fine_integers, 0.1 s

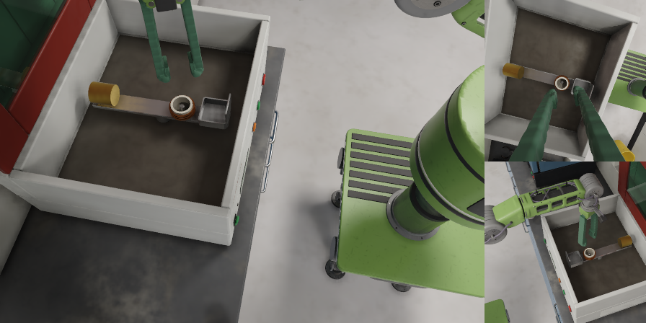R 98 -766 327, 0 0 -100, -40 92 0, 42. Camera 576 -552 939, -43 -7 -90, -18 98 1
9773,-76551,32745,-6452,30733,-21,4221

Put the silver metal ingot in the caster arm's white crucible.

done
